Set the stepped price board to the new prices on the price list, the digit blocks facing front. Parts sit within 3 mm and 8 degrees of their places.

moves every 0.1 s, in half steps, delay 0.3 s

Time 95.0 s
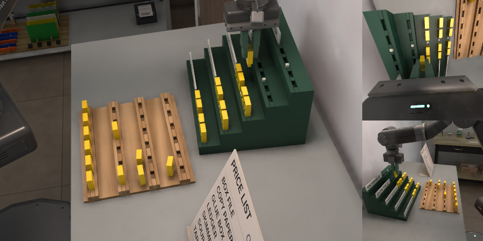C545 R527676477499600499400499492011e438589479

R501516503501500498500
hold
R496502501
hold
hold
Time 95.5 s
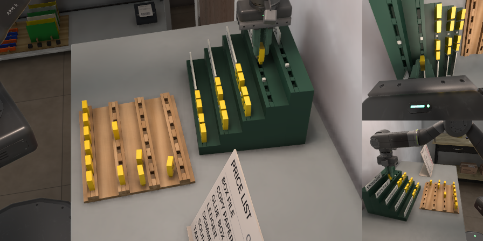C545 R533680481500600500400500492011e443597482

R498504499
R498510499
R498516499
R496518501
R496516501
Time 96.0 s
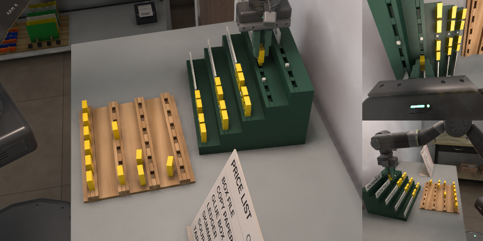C545 R533681481500600500400500492011e443597482

R497512501500500500515
R497508501
hold
hold
hold
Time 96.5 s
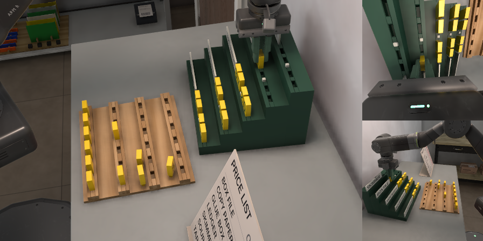C545 R533685481500600500400500492011e444598482

hold
hold
hold
hold
R498482499
